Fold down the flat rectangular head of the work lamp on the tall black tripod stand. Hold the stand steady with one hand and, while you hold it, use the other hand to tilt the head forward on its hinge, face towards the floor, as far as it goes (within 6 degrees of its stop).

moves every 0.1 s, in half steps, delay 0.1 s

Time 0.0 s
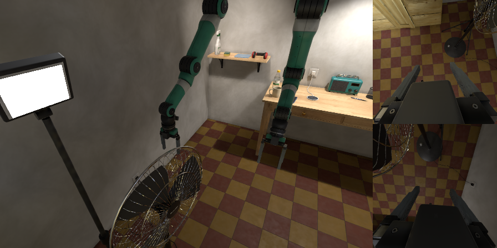C532 R473673455500600500413500549080e502569487 L591672422476588458413500549080e630584492

hold
R496500499498500501500 L493494498
R489502497497500503500 L481486497499502502500
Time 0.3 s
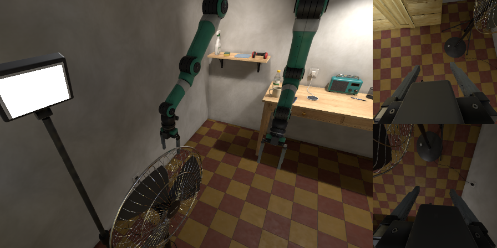C532 R473673455500600500413500549080e502569487 L591672422477588458413500549080e630584492

R481502491491502507500 L461468494496502507500
R473502485489502511500 L444450493493504512500
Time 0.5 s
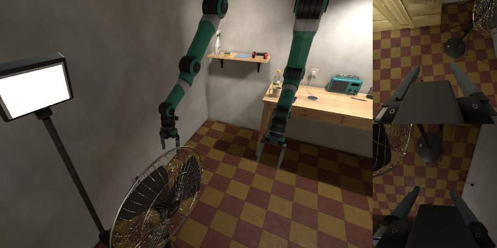C532 R471673454498600498413500549080e501568487 L588670421475587458413499550080e631584491

R468498482483504515500 L427428491490504517500
R461494478478502519500 L412412489489506522500
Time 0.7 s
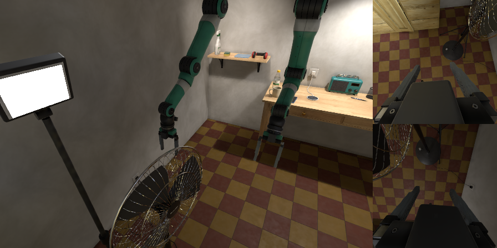C532 R469673453494600494413498550080e502570489 L582665421471585456414497551080e633584491

R458486476476504519500 L403400488488506524500
R460478476475504522500 L399396487486506525500
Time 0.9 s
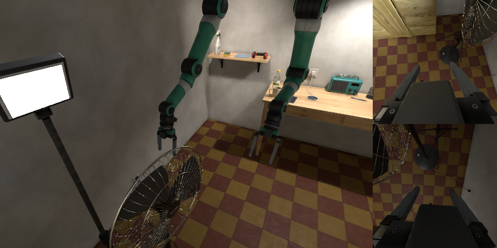C532 R465672451489599487414497551080e505574493 L574656420465581453415493552080e635583490

R461468473475504522500 L399394487486506525500
R464460475475504522500 L401394488484508525500
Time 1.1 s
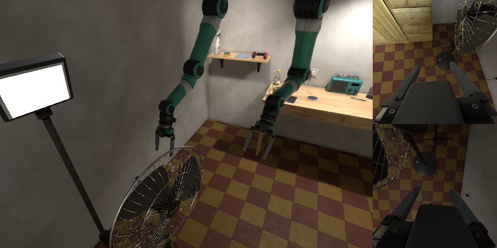C532 R462670448483596480415495552080e508577497 L566647418458576450416489554080e635584488

R466452474475502522500 L404394490484508525500
R470444473475502522500 L402392490484506525500
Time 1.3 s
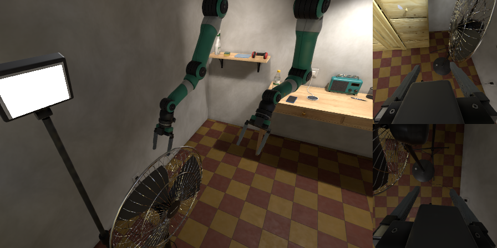C532 R459666446476593473416494554080e511579501 L557638417452571448418486556080e635584486

R473436472472502520500 L404392492484506525500
R475428472472504520500 L404390490485504527500
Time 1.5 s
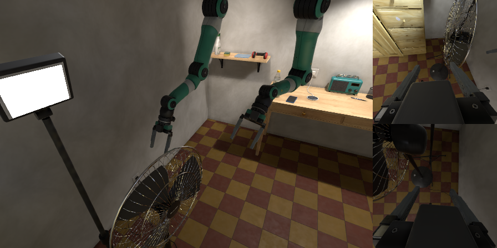C532 R457661444471589466416493554080e514581504 L549628416446565446420483558080e633585483

R479422471472504520500 L406390491483504528500
R483416469474502520500 L406388491483504528500
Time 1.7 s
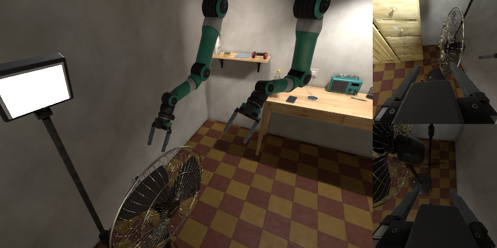C532 R455656442466586461417493556080e516582506 L543621416442559444422480559080e632585482

R486412466474502518500 L409388492482504526500
R489408468474502518500 L409386492482502526500
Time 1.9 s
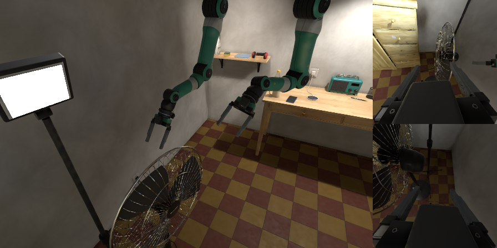C532 R454648439461581455418492557080e518583508 L535612415437551442424477561080e629586479

R493406467471502516500 L409386494482502526500
R495404466471500516500 L410386496482502526500
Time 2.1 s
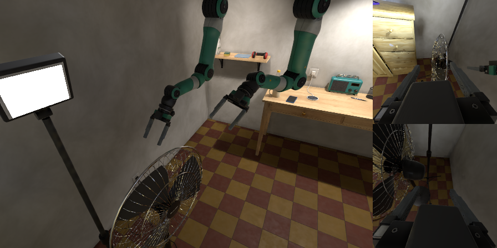C532 R453640437457575449419493558080e521584510 L527602414433544439426475563080e624586476

R497406466473500516500 L412386496484502525500
R498406463473500516500 L412386496484500525500
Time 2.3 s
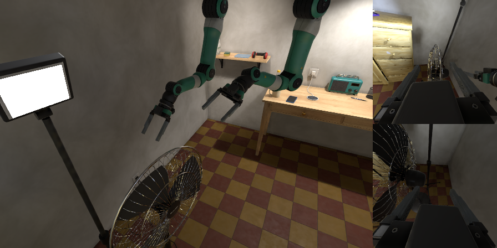C532 R452632434454568443419494559080e523585512 L519592414430535438429473565080e618586474

R498406463473500516500 L414386497486498525500
R498404463471500514500 L415386499486498523500
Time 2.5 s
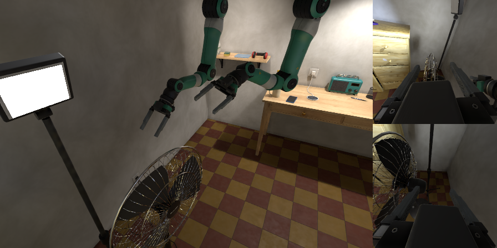C532 R452624431450561438420495559080e524585513 L511582413428527436431471566080e612586472

R496406464471500514500 L413386502486498523500
R496408464471500516500 L413386502485498521500
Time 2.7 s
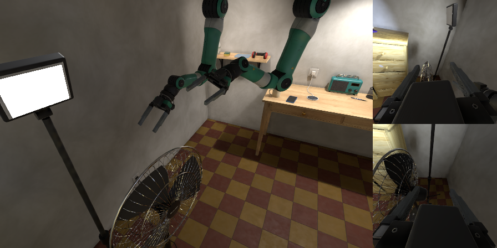C532 R452613427447552433420497560080e525585514 L502570413427518434432468567080e601583469

R495412466471500516500 L414386505487498520500
R493414467471500516500 L415386507487500520500
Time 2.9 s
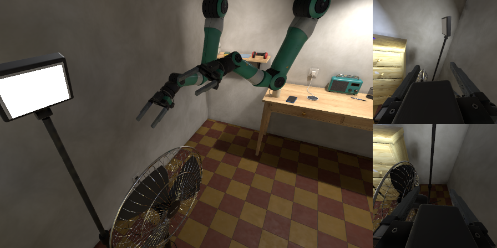C532 R452608425445545430420497560080e525585514 L496563413427512433434468567080e597582469

R491418467471502516500 L416388511488500518500
R491422467472502518500 L415390514488500518500
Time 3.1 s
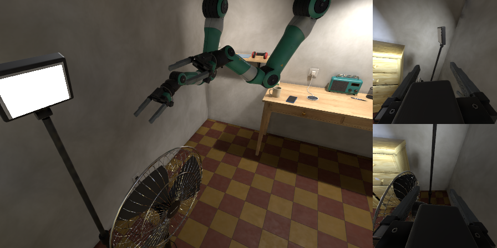C532 R451598421443534426421499561080e525585514 L487550414426504433436466569080e585577468

R490430472474502518500 L419394516492500515500
R491438476476500517500 L428404518493500512500
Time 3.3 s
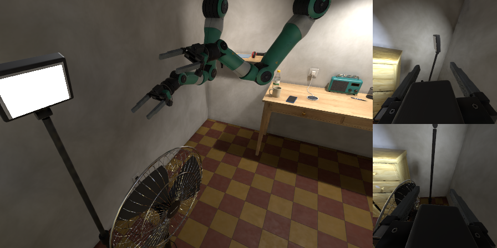C532 R450592418441525424421500561080e525585513 L480541415426498432437465569080e577572467

R493454481481500514500 L444424516494500510500
R494468487486500510500 L460448513
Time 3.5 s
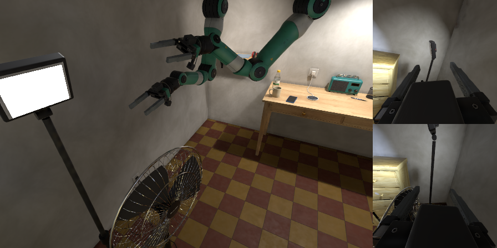C532 R449588417440519422421500561080e525585512 L475535416427495432438464570080e574570467

R496482493 L477472508
R499492496497500503500 L488488503
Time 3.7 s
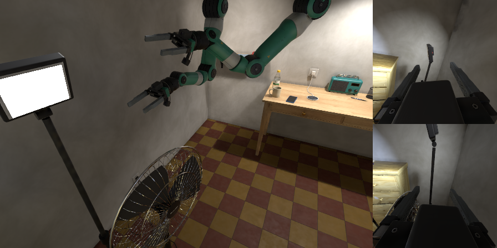C532 R449586416439514422421500561080e524585512 L472531417427493432438464570080e569566468

hold
L500500500
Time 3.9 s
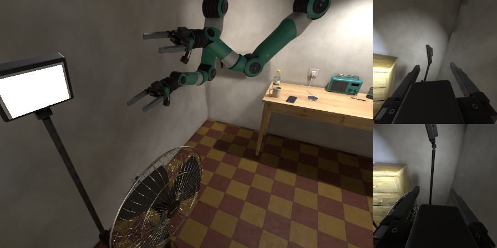C532 R449585416439513422421500561080e524585512 L471530418427493432438464570080e568565468

hold
hold
B503498502
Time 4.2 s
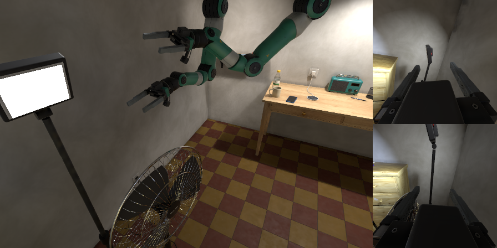C532 R449585416439513422421500561080e524585512 L471530418427493432439464570080e568565468

B512492506
B524483512
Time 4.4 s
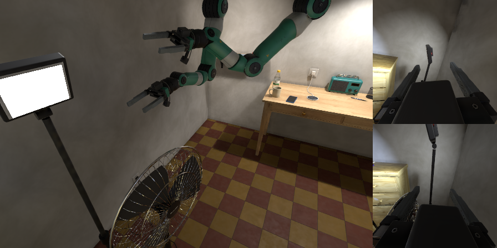C532 R448585414440514421421500561080e522585511 L470530417427493432438464570080e567565467

B537474517
B546468522
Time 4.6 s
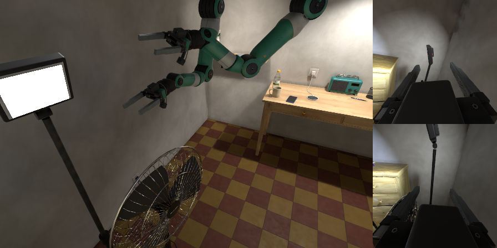C532 R443585408441513420419500559080e515585506 L465530411428493430437464569080e560565463

B552464525
B554463527
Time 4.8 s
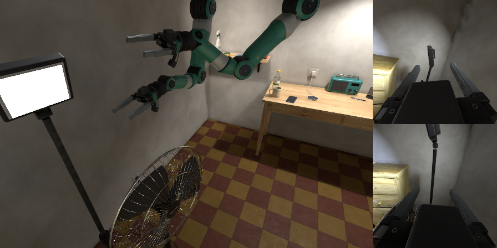C532 R435585398444513418418500557080e504585498 L457530401431493428434464566080e550565457

B553463526
R500500500 B549466524
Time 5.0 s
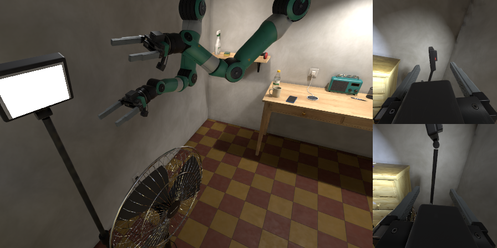C532 R427585387447513416415500553080e492585490 L449529391434493426432464564080e540565451

B542471520
B531479515
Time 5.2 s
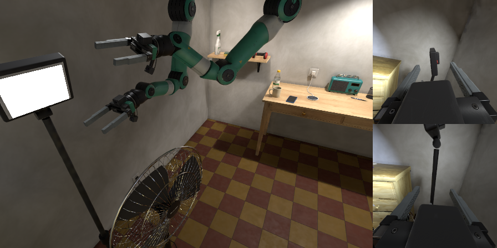C532 R421585380449513415414500551080e487585486 L443529385435493424431464562080e536565448

B519487509
hold
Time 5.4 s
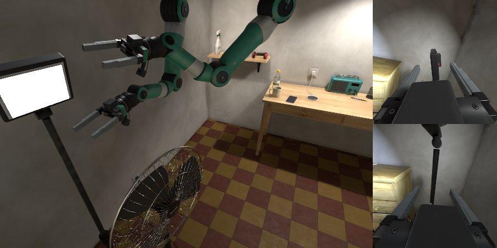C532 R417585373451513414413500550080e478585479 L439529378437493423429464561080e528565442

hold
hold
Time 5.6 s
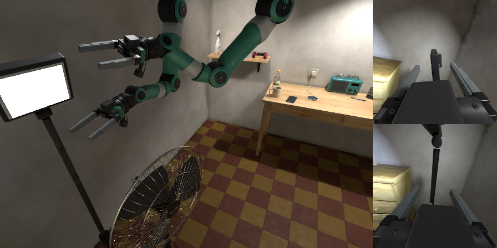C532 R416585372451513414413500549080e477585478 L438529378437493423429464561080e527565441

hold
hold
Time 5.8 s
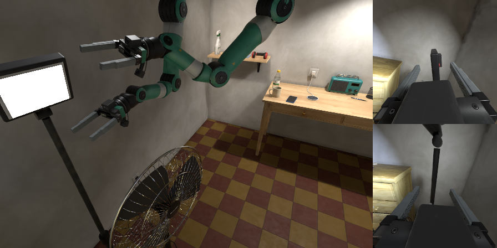C532 R417585373451513414413500549080e478585479 L439530378437493423429464561080e528565442

R494504487 L495500495
R485508469 L489500489
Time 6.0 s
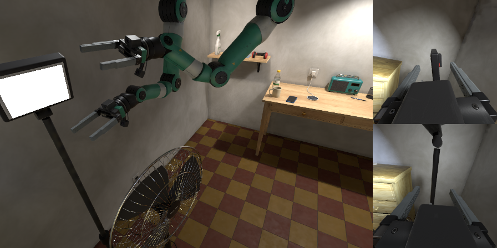C532 R417585373451513414413500549080e477585478 L439530378437493423429464561080e528565442

R468516436 L478500473498498499500
R455520413 L468500461
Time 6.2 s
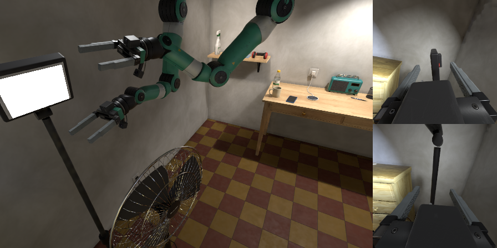C532 R415586368451513414413500549080e475583475 L437530377437493422429464561080e526564441

R451520408 L456500448498496499500
R456516419500500500480 L451500443
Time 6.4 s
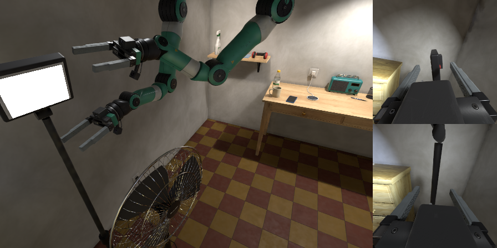C532 R411588362451513414413500549080e473582471 L435530373438493422428465560080e525562440

R467510443 L453500443499498498500
R479506462502500499460 L459498449
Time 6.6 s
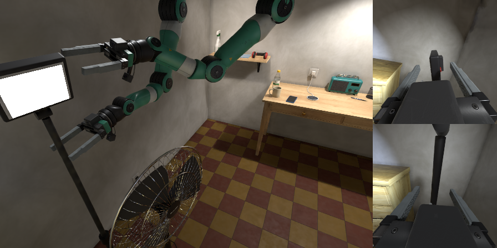C532 R408589355451513414413500549073e469579463 L430530368439492421428465560080e522558437

R489504482502500499460 L465498458
R496502493502500499460 L474498466500500500485
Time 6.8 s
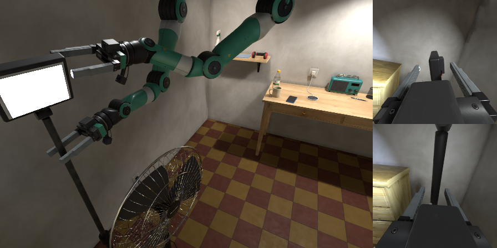C532 R406590352451513414413500549044e467576459 L427529364439493421427466560080e519553435

R498502499500500500463 L481500476
R500500500 L488500487
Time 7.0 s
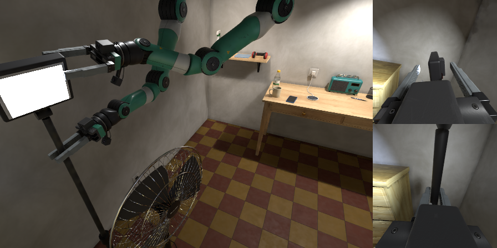C532 R406590351451513414413500549019e466575458 L424529360439492421427466559072e517548432

L494498493
hold
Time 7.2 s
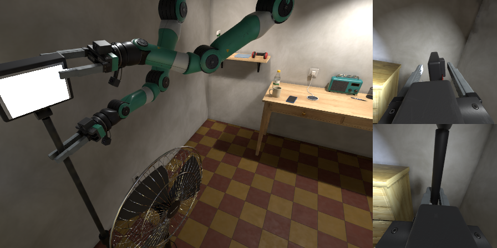C532 R406590351451513414413500549019e466575458 L424529360439492421427466559065e516547432

L499500498
L500500500500500500460
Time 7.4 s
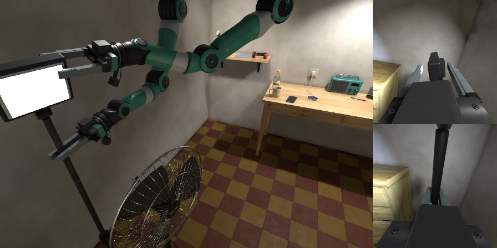C532 R406590351451513414413500549019e466575458 L424529360439493421427466560065e516547431

L500500500500500500460
L500500500500500500460
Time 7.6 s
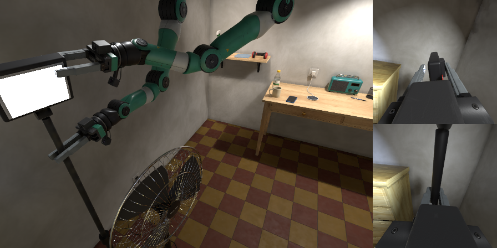C532 R406590351451513414413500549019e466575458 L424529359439492421427466560044e516547431

L500500500500500500463
hold
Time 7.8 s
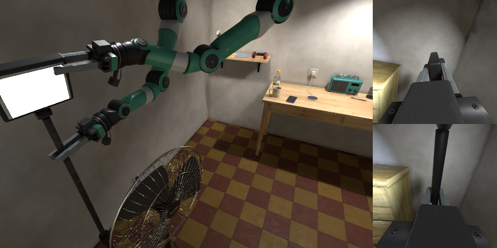C532 R406590351451513414413500549019e466575458 L424529359439493421427466559030e516547431

hold
hold
